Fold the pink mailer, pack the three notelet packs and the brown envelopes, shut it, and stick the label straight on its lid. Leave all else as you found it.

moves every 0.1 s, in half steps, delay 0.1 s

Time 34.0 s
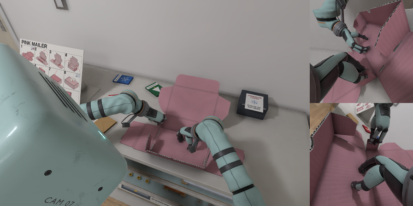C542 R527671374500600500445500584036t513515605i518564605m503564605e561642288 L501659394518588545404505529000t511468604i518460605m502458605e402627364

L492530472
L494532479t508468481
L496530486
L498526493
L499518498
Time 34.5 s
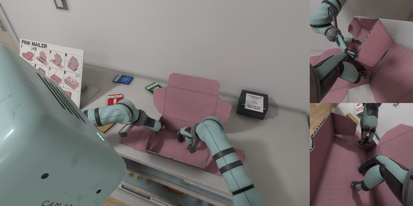C542 R527671374500600500445500584036t513515604i518564605m503564605e561642288 L498665388519587545404505529000t510468604i518460605m502458604e398631361

Rm501500501
Rt498499500
hold
hold
L505510504483500508500t508473486i498518490m502508496
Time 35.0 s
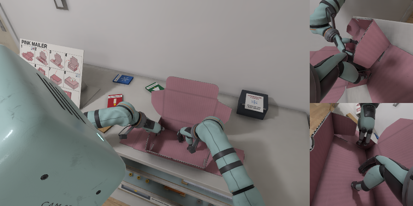C542 R527671374500600500445500584036t513515604i518564605m504564605e561642288 L498667387519588545405505529000t510468603i518460605m502458604e398632361

Rt497499500 L511514505468502516500t508476489i498516492m502507497
L514516508462510522500t507479491i498514493m501505497
R502514499t497496500i500505500m500503500 L514518508460520523500t506482493i499513494m499505498
R502498499498496499500t497493500i500508500m500506500 L514516510461522520500t504484494i499513494m499504498
R502474499498492499500t497492500m500507500 L514518510466520517500t502485494i499513494m500502499
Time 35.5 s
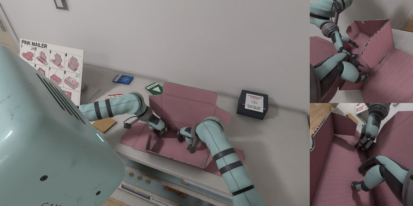C542 R527671374500600500445500584038t512515604i518565605m504565605e561642288 L501669387507598516407500538000t516468604i517457606m503459604e408625365

R502438501500488500500t500495500e511474518 L508518507476516512500t500487495i500512495
R502414499502484501500t502500500i500499500m500501500e517464522 L504516501488510507500t497488496i503511496
R514412489503482503500m500499500e526462512 L498516499494504505500t496489496m500500501
R535422481508486507500 L498516499m500501500
R571454465516494515500
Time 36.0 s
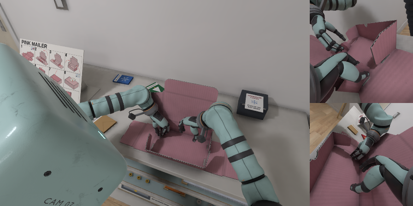C542 R529653373499600503434497575048t512509604i518570605m504570605e566635291 L502671388500600500412500547000t519468604i519458605m504460604e420622366

R603488449521502521500i500499500
R615502442525506522500e525536397 Li497509496
R617506443527508523500e508538402
R615512449528508525500e498534416
R615518457530508526500e487532438 Lt495487495
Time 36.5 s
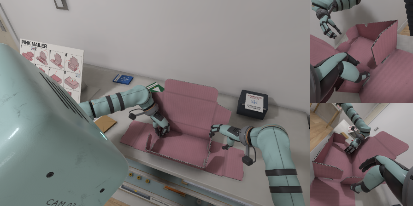C542 R557650360480595526440467573047t512510604i518569605m504569605e574640268 L503671388500600500412500547000t519469604i519459605m504461603e421622366

R606532479536510527500
R593548503538512528500
R574558512532512524500
R551560511526510518500
R525548507514508508500
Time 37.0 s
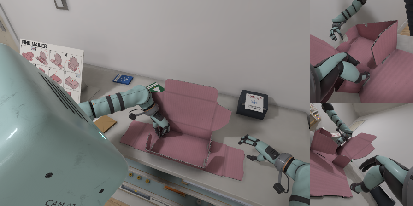C542 R582660358462574556459432561047t512510604i518569605m504569605e567649263 L503671388500600500412500547000t519470604i518459605m504461603e421622366

R505534504
R498516501
hold
hold
hold
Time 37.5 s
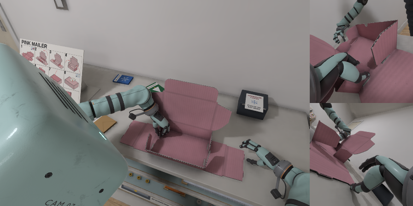C542 R583666359462571560462429559047t512510604i518569605m504569605e564650266 L503671388500600500412500547000t519470604i518459605m504461603e421622366

hold
hold
hold
R500500500
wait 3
R499498502 Lt497479491i498514493m500503498
R501498502500498500500 L497512497t499468483i497521488m501507496
R502498501 L498502493505500497500t499468482i497522487
